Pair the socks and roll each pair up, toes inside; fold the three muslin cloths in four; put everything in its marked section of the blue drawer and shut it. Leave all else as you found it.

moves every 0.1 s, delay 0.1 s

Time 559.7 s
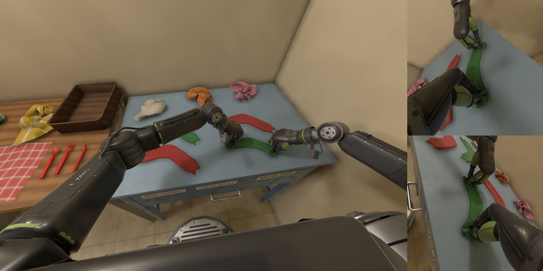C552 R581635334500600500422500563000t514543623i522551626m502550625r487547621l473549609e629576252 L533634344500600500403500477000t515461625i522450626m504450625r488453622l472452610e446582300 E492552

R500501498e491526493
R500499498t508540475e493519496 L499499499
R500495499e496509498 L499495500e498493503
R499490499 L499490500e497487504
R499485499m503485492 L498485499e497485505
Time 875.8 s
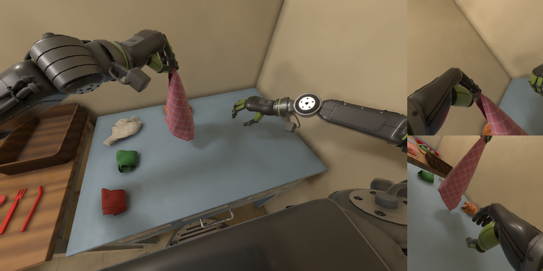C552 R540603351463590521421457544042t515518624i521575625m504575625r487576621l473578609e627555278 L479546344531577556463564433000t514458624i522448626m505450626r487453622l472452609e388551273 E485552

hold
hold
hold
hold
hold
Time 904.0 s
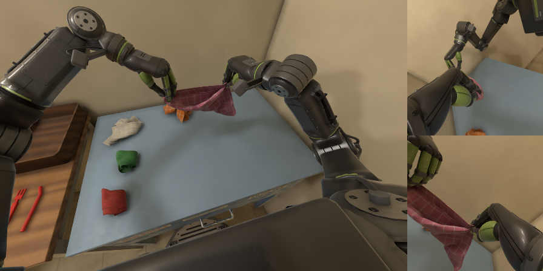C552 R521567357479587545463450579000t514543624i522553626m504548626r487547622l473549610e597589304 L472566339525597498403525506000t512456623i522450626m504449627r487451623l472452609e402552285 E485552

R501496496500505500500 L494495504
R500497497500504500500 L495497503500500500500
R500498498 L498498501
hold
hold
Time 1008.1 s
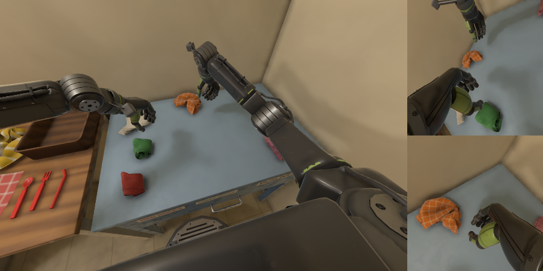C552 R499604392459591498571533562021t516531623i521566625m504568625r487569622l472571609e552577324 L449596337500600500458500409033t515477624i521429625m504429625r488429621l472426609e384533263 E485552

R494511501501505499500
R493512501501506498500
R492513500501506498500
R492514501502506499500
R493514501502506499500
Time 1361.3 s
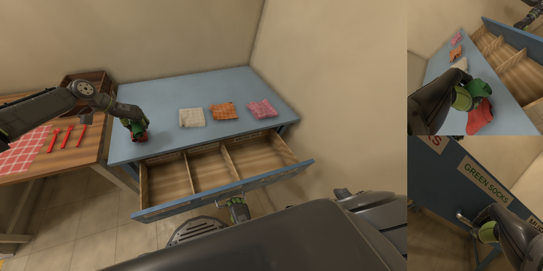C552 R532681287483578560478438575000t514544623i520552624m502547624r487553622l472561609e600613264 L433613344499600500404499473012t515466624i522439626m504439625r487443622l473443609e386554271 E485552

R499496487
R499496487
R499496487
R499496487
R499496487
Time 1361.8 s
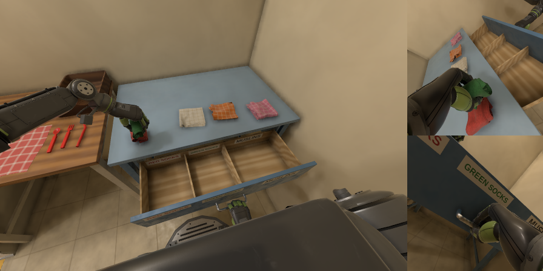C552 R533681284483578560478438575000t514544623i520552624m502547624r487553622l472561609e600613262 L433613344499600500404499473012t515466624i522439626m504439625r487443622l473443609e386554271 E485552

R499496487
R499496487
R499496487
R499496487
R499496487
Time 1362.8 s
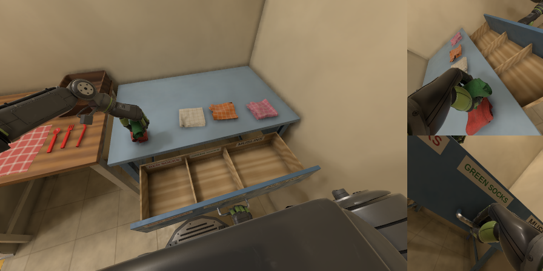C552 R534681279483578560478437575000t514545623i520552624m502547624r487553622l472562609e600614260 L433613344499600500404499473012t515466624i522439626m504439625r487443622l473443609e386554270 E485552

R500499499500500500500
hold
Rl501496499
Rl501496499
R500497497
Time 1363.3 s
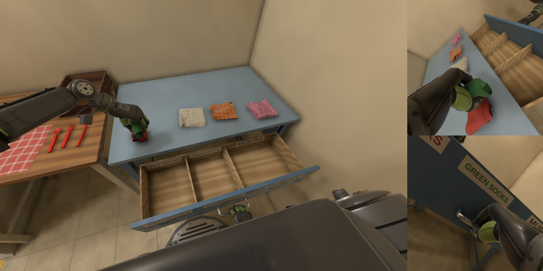C552 R534682280483578561478437574000t514546622i520552624m503546624r488551621l472562610e601614260 L433613345499600501404500473012t515466624i522439626m504439625r487443622l473443609e387554271 E485552

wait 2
R500497496t506533480i499482491
R500496495t503516493i500492497m501497498r500498499l500498500
Rt500499500i500501500m500501500r500501500l500501500
Rt500498500i499503500m500503500r500502500l500503500
Rt500496500i500504500m499504500r500504500
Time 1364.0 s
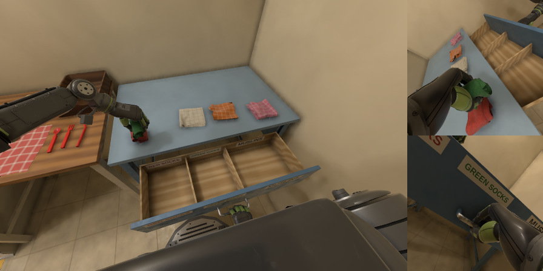C552 R534681279483578560478437575000t514544623i521553625m503547624r487552621l472562610e601614260 L433613344499600500404499473012t515466624i522439626m504439625r487443622l473443609e387554271 E485552

Rt500486500i500513500m499516500r500510500l501509500
R501499497t501480501i500514501m500520500r500516499l500509500
Rt501485501i500509501m501520500r500516499l500505499
Rt501494501i500503501m502509501r501507500
Ri500501500m502501501r501500500
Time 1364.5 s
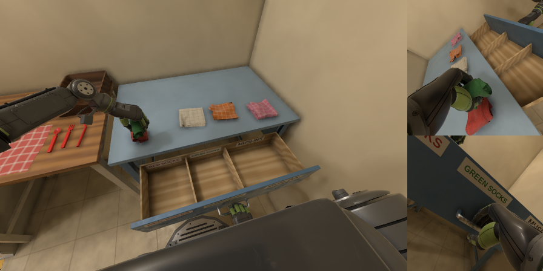C552 R534681279483578560478437575028t515525624i521568625m502568624r487569621l473572610e601614260 L433613345499600501404500473012t515466624i522439626m504439625r487443622l473443609e387554271 E485552

Rm501497501
Rr500498500
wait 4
R500499500
hold
hold
R501500500
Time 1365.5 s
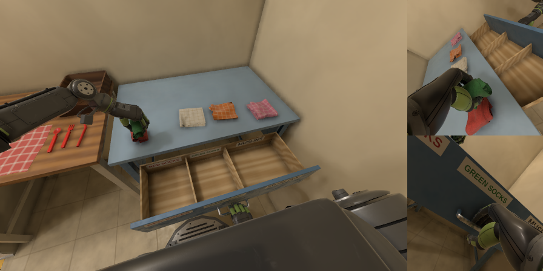C552 R534681279483578560478437575028t515525624i521568625m504568625r488569621l473571609e601614260 L433613345499600501404500473012t515466624i522439626m504439625r487443622l473443609e387554271 E485552

hold
hold
R500498499
R501497497
R502495496
R503493495501500500500
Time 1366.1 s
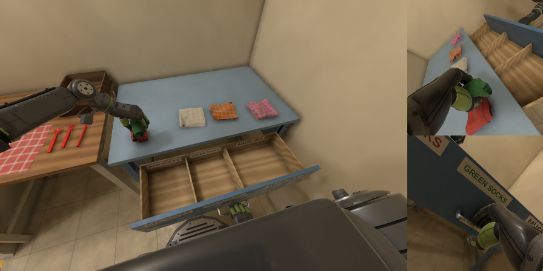C552 R535681279483578560478437575028t515525624i521568625m504568625r488569621l473571609e601613260 L433613345499600501404500473012t515466624i522439626m504439625r487443622l473443609e387554271 E485552

R503492494
R504491493
R505490493
R505490493501501501500
R504492493
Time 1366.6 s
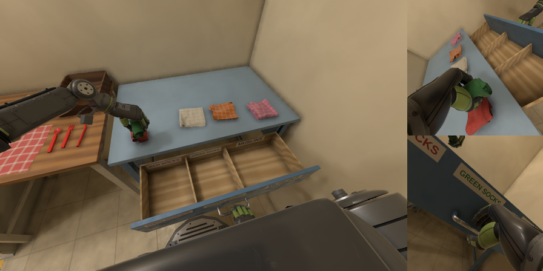C552 R537676276483577561478437574028t515525624i521568625m504568625r488569621l473571609e604612259 L433613345499600501404500473012t515466624i522439626m504439625r487443622l473443609e387554271 E485552

R504493495
R503495497501500500500
R502497498
hold
R500499499
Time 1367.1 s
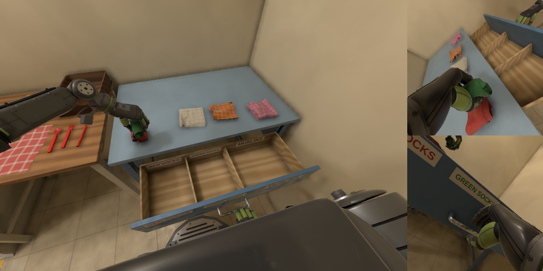C552 R538673274483576562479436574028t515525624i521568625m504568625r488569621l473571609e605610258 L433613345499600501404500473012t515466624i522439626m504439625r487443622l473443609e387554271 E485552

hold
hold
R500497500 L500497499
R500490500e499492502 L500490499e500491500
R500482499e499483502 L500481500e500482500
R500476499e500478501 L500475500e500477500
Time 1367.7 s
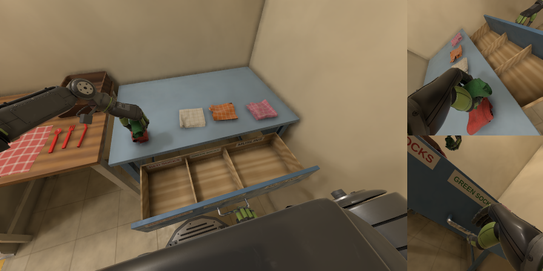C552 R538673274483576562479436574028t515525624i521568625m504568625r488569621l473571609e605611258 L433612345499600501404500473012t515466624i522439626m504439625r487443622l473443609e387555271 E485552

R500474500e502478500 L500475499e500478500
R500477500e501480500 L500477499e500480500
R500481499e500481500 L501480499e500481500
R500485499e498482500 L501484499e500483500
R500491499e497488499 L500491499e501488501
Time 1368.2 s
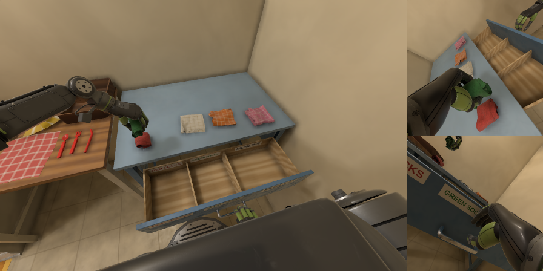C552 R538672273483577562479436574028t515525624i521568625m504568625r488569621l473571609e606611258 L433611345499600501404500473012t515466624i522439626m504439625r487443622l473443609e387554271 E485552

hold
hold
hold
hold
hold
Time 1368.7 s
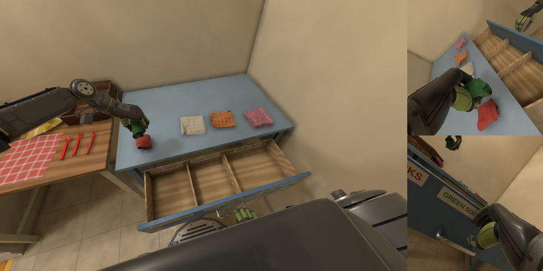C552 R538673273483576562479436574028t515525624i521568625m504568625r488569621l473571609e605611258 L433613345499600500404499473012t515466624i522439626m504439625r487443622l473443609e387554271 E485552

R502497501t500496500i500503500m500504500r500503500l500503500 L501499499
R503494501501500500500t500490500i500510500m500510500r500510500l500510500 L502500499
R505491502 L503500497
R508488503502500501500l500506500 L504501496
R510483505 L506502496
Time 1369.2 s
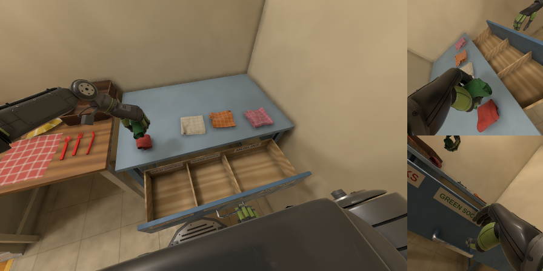C552 R540670274483576563479435573046t515517624i521577625m504577625r488578621l473580609e606609258 L434613344499600500404500473012t515466624i522439626m504439625r487443622l473443609e387554271 E485552

R511480506502500501500 L508504496
R512476508503500501500 L511505494
R513474510503500501500 L514506492
R512473513 L516506492500500499500
R510474517 L517508491
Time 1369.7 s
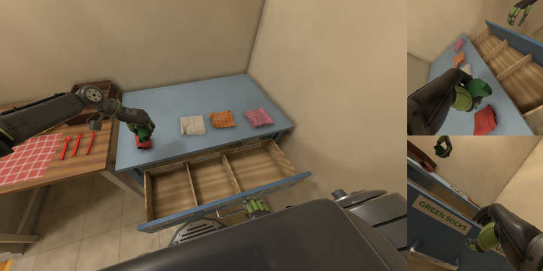C552 R546658279481573566480432570048t515515624i521578625m504578625r488579621l473581609e614601262 L439617342499600500404500473012t515466624i522439626m504439625r487443622l473443609e386555271 E485552

R507477520500500500500 L519508490
R504480524499500500500 L521509490
R501484528497500499500 L522509490e504498505
R499487531496500499500 L522509490e505499506
R499490533495500499500 L522508490
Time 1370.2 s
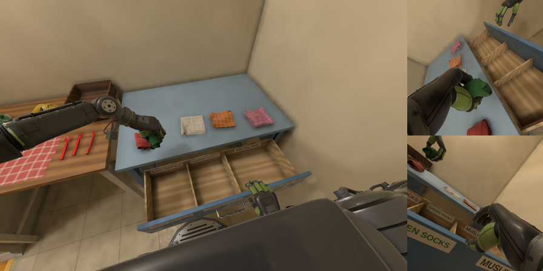C552 R549648293482576563480435573048t515515624i521578625m504578625r488579621l473581609e621588268 L451622337500600500404500473012t515466624i522439626m504439625r487443622l473443609e387556272 E485552

R499493535494500498500 L524509489
R500494536493500498500 L526509490
R501493536492499498500 L526509490
R504492537491499497500 L528509490
R506492537490500497500 L529510490e513500512
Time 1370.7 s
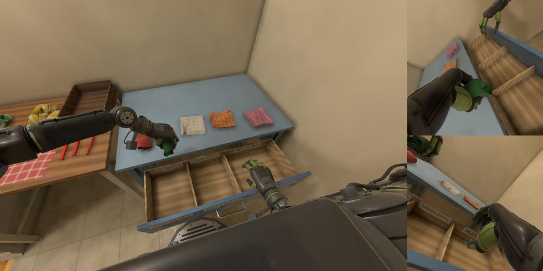C552 R549645312485584552477446581048t515515624i521578625m504578625r488579621l473581609e624577274 L464628332500600500404500473012t515466624i522439626m504439625r487443622l473443609e391557276 E485552

R508492536490500497500 L530510490e514498513
R510492536490500497500 L530510489
R512492535490500497500 L530511489
R513490535490500497500 L529510491501500500500
R514491534491500497500 L528512491
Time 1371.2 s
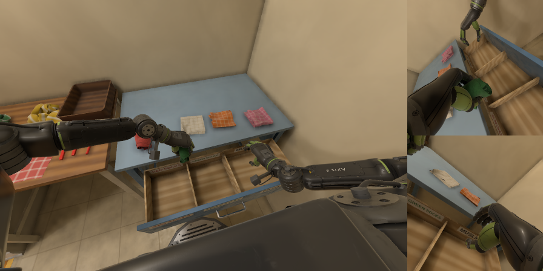C552 R555641334491594533475466591048t515515624i521578625m504578625r488579621l473581609e627561276 L483634327500600500404500473012t515466624i522439626m504439625r487443622l473443609e401558284 E485552

R516491533491500497500 L526513492
R517491533491500498500 L525514492e521504512
R518491533492500498500 L524514492e523505512
R518491532493500498500 L523515493e521506510
R519492530493500498500 L522517493
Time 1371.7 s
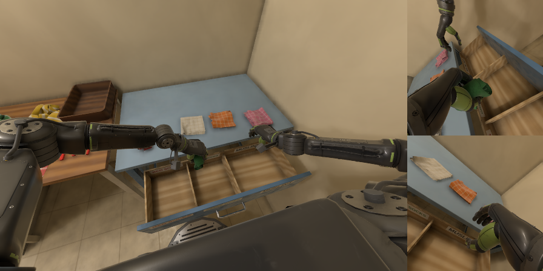C552 R564637351495598519474480594048t515515624i521578625m504578625r488579621l473581609e626558277 L496642323500600500404500473012t515466624i522439626m504439625r487443622l473443609e410560289 E485552

R520492529494500498500 L520518494
R520492528494500498500 L518520494e514524501
R519493527494500498500 L517523495e514528499
R518493525495499498500 L515526496
R518494523496499499500 L512526496
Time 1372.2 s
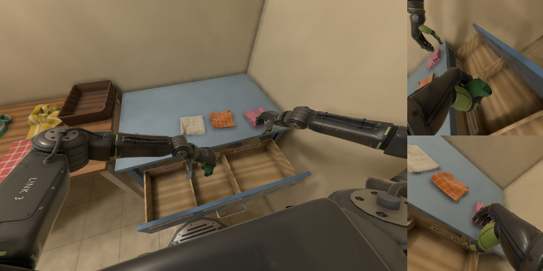C552 R575634367498600507474492596048t515515624i521578625m504578625r488579621l473581609e624559281 L506654321500600500404500473012t515466624i522439626m504439625r487443622l473443609e419570292 E485552

R517495521496500499500 L510526496
R514496517497500499500 L508524497
R511496514498500499500 L506522498
R509497510 L503519498
R507498507499500499500 L502514498
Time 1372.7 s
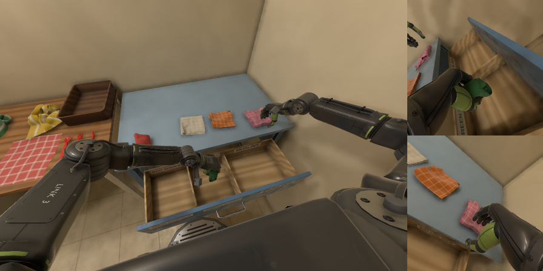C552 R584632377499600501473499596048t515515624i521578625m504578625r488579621l473581609e621562287 L511668320500600500404500473012t515466624i522439626m504439625r487443622l473443609e427581290 E485552

R505498505e497500505 L501510498
R503498503e498498504 L501506499
R502498501
hold
hold
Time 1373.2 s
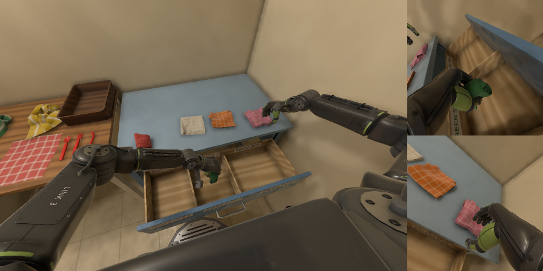C552 R586631379499600500473500596048t515515624i521578625m504578625r488579621l473581609e620562289 L512673320500600500404500473012t515466624i522439626m504439625r487443622l473443609e429585289 E485552

hold
hold
hold
hold
R498498498
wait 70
L500501498
L500503498
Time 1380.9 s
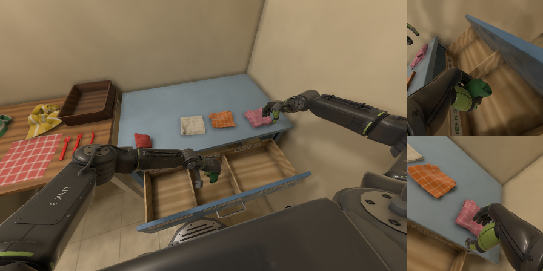C552 R586631379499600500473500596048t515515624i521578625m504578625r488579621l473581609e620562289 L512673320500600500404500473012t515466624i522439626m504439625r487443622l473443609e429585289 E485552

L500506499
L499508499
L499512498
L499515498
L500517499e510511496
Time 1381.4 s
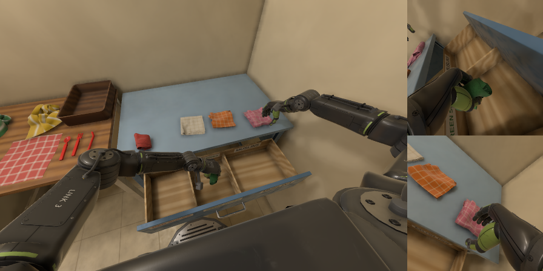C552 R586631379500600500473500596048t515515624i521578625m504578625r488579621l473581609e620562289 L512678320500600500404500473012t515466624i522439626m504439625r487443622l473443609e431588288 E485552

L500517499
L500516499
L500516498
L499513498e506517489
L499510498e504516489
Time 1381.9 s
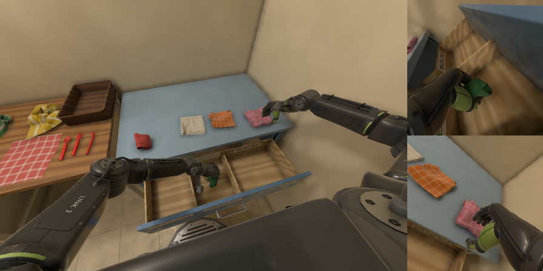C552 R586631379499600500473500596048t515515624i521578625m504578625r488579621l473581609e620562289 L512688320500600500404500473012t515466624i522439626m504439625r487443622l473443609e435595285 E485552

R499499498 L499507499e504512492
L500504499501501500500e504508495
hold
L499499499500500500500
Lt501484495
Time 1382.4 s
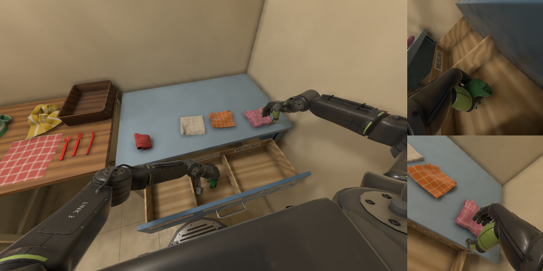C552 R586632379499600500473500596048t515515624i521578625m504578625r488579621l473581609e620562289 L512691320500600500404500474012t515466624i522439626m504439625r487443622l473443609e436600281 E485552

hold
hold
L500501499i499511497m500505498r500502499l500501500
L500503499
L500503498t502483494
L500503499r501502500e503507495
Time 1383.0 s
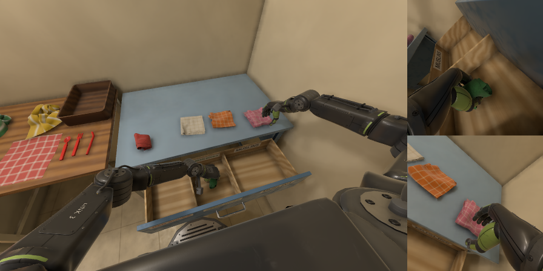C552 R586632379499600500473500596048t515515624i521578625m504578625r488579621l473581609e620562289 L512692320500600500404500473012t515466624i522439626m504439625r487444622l473443609e437601280 E485552

L500503499i499511496e504508494
L499503498e504507494
L499503499e504506494
L499504499e505507494
L500503499r500502499e505507495
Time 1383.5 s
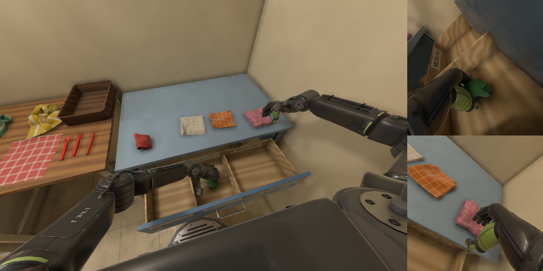C552 R586632379499600500473500596048t515515624i521578625m504578625r488579621l473581609e620562289 L512695320500600500404500473012t515466624i522440626m504439625r488444622l473444609e438605278 E485552

L500502499e505506495
L500503499e505506495
L500503499m501505498e506506495
L499504499e506506495
L499503499e506505495
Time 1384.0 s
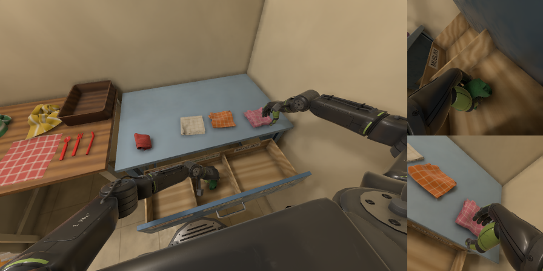C552 R586632379499600500473500596048t515515624i521578625m504578625r488579621l473581609e620562289 L512697320500600500404500473012t515466624i522440626m504439625r487444622l473444609e440608275 E485552

L499504498e506504497
L499498499e501499501
hold
hold
hold
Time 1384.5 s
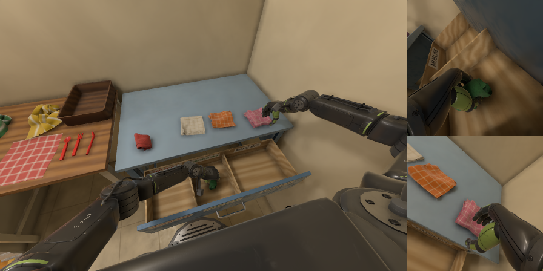C552 R586632379499600500473500596048t515515624i521578625m504578625r488579621l473581609e620562289 L512697320500600500404500473012t515467624i522440626m504439625r487444622l473444609e441609274 E485552

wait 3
Li499510497
L499498499t501495500i499499501m500495501r499491502l498491502
L499497498t500521503i500476503m500479503r499476504l496476502e500504496
Lt500539501i500460500m500466502r500456500l499460496e501505495
L500498499t500542498i500461497m500465499r501463498l501470495
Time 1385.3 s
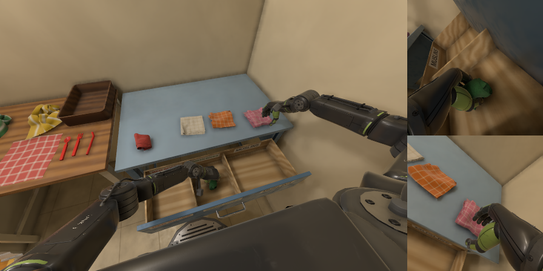C552 R586632379500600500473500596048t515515624i521578625m504578625r488579621l473581609e620562289 L512697320500600500404500473051t515485627i521417629m504420628r486419626l469419611e440610272 E485552

Li500478496m500476497l502483495
Lt500511497i500493498r501491497l502490495
Lt500502499
Lr500498499
hold
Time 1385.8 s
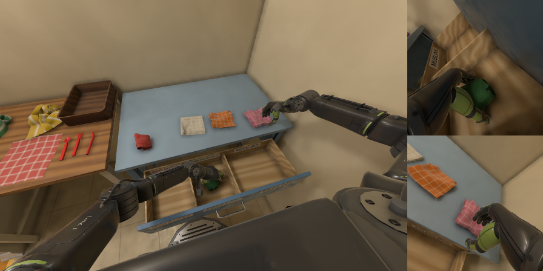C552 R586632379499600500473500596048t515515624i521578625m504578625r488579621l473581609e620562289 L512697320500600500404500473096t515510623i521396625m504396625r488395621l472397603e440610272 E485552

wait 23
L499497499
L499495499
L499492499
L499490499
L499487499
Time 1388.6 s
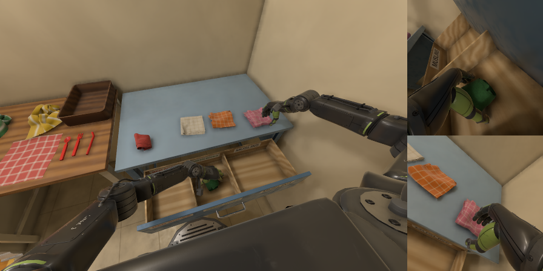C552 R586632379499600500473500596048t515515624i521578625m504578625r488579621l473581609e620562289 L512695320500600500404500473096t515510623i521396625m504396625r488395621l472397603e439609273 E485552

L499484499
L500480499
L499478499
L499478499
L499478499
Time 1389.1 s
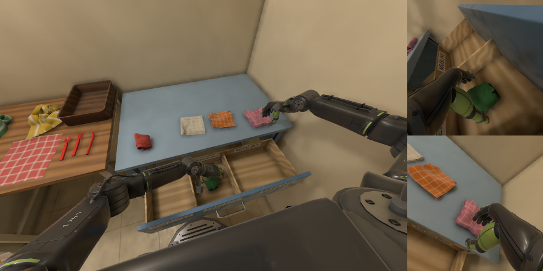C552 R586632379499600500473500596048t515515624i521578625m504578625r488579621l473581609e620562289 L512686320500600501404500473096t515510623i521396625m504396625r488395621l472397603e433606275 E485552

L499480499
L500482499
L500485499
L499489499
L499492499
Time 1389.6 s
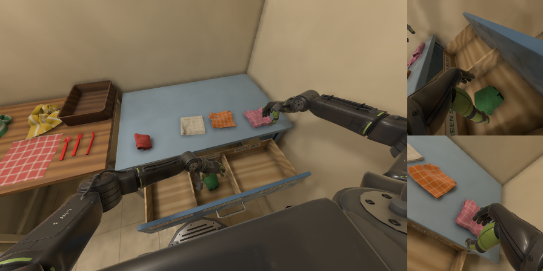C552 R586632379499600500473500596048t515515624i521578625m504578625r488579621l473581609e620562289 L512676320500600500404500473096t515510623i521396625m504396625r488395621l472397603e428602277 E485552

L500494499
L500496499
hold
hold
R498498499500499500500t500497500i500503500m500503500r500503500l500503500 L499496499t500502499i500499499m500498500r500498500l500499499
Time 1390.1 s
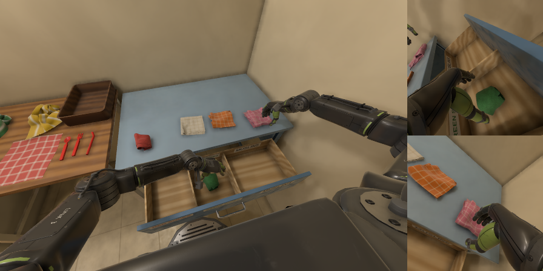C552 R586632379499600500473500596048t515515624i521578625m504578625r488579621l473581609e620562289 L512674320500600500404500473096t515510623i521396625m504396625r488395621l472397603e427602277 E485552

R496498499500498500500 L498493499
R493497498500496500500 L497488499t500502500
R491497498500495499500 L496483499499499500500e493491506
R488497498499493499500 L495478499
R485496498499491500500 L494473500
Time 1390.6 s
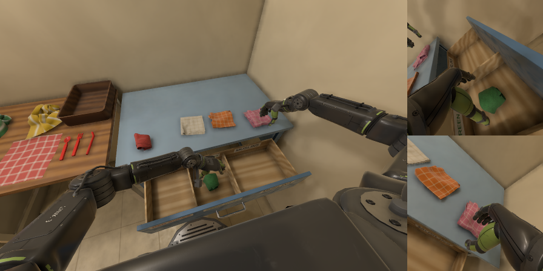C552 R583631379500600500467500594054t515513624i521581625m504581625r488582621l473584609e620562289 L510668320500600500404500473096t515513623i521399626m504394625r488393621l473399604e425599278 E485552

R483495499499489500500 L490470501
R481496498499488499500 L486468501
R479496498499486499500 L482468501
R477496498499485499500 L480469501
R478496498499485499500 L476471502
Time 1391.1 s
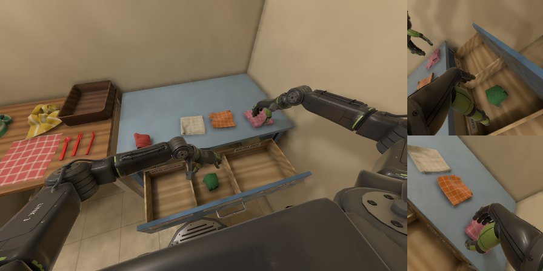C552 R572630379502600497444503583054t515513624i521581625m504581625r488582621l473584609e616564294 L502650321500600500404500473096t515512623i521399626m504394625r488393621l473399604e414591280 E485552

R478496497499484499500 L473473504
R478496497499484499500 L470477504
R477497497499484499500 L468479504e478484494
R477497498499484499500 L467482504e479485492
R478497498500484499500 L466484505e480487491
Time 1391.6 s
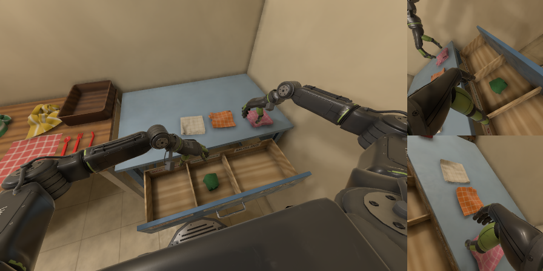C552 R561629378505600496424506565054t515513624i521581625m504581625r488582621l473584609e612566299 L488639323500600500404500473096t515512623i521399626m504394625r488393621l473399604e403584277 E485552

R478498497500484500500 L466486505
R478498497500484500500 L465488505
R478498497500483499500 L465489506
R478499497500483499500 L465491506
R478499498500484499500 L464493506
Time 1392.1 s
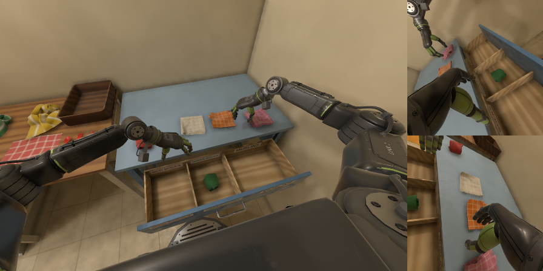C552 R550629377507600498408508537054t515513624i521581625m504581625r488582621l473584609e605569306 L470633326500600500404500473096t515512623i521399626m504394625r488393621l473399604e393578271 E485552

R478499497500484499500e481501515 L464494506
R478499497500484499500 L465494506
R478500497500484499500 L465495505
R477501497500484499500 L465496506
R477501497500484499500 L466496506499500500500
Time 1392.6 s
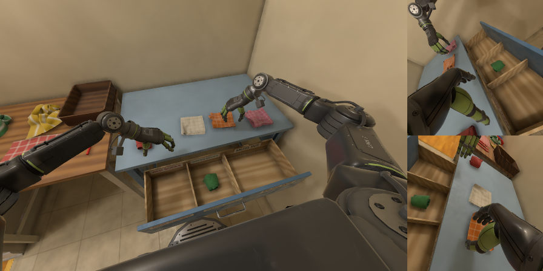C552 R538629376510600500401510508054t515513624i521581625m504581625r488582621l473584609e596571313 L450630330500600500404500473096t515512623i521399626m504394625r488393621l473399604e386576264 E485552

R477501497500484499500 L468496506
R478501497500485499500 L470497506500500500500
R481501497500487499500 L475498505e497496498
R484502497500489499500 L479499504e498496500
R487502497500491499500 L483499503
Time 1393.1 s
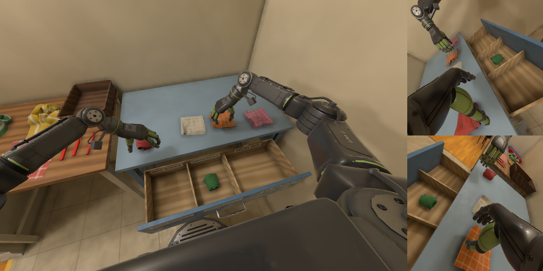C552 R526631375511599502403512478054t515513624i521581625m504581625r488582621l473584609e582572320 L434629334501600499404500473096t515512623i521399626m504394625r488393621l473399604e384573261 E485552

R490501498500493500500 L487499502
R493500498501495500500 L491498501
R496499498501497500500 L495499500
L498499500
R500499499
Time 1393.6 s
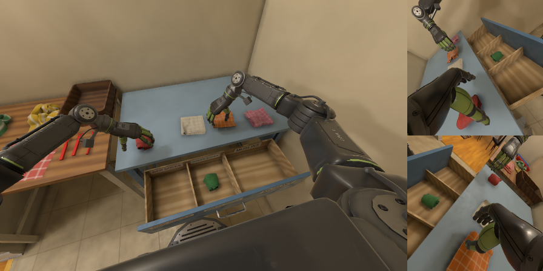C552 R522631375511599504405512470054t515513624i521581625m504581625r488582621l473584609e578573321 L429628335500600499404500473096t515512623i521399626m504394625r488393621l473399604e383573260 E485552

hold
hold
L500499499
hold
hold
R501499499
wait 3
B503500500
B513500500
B525500501
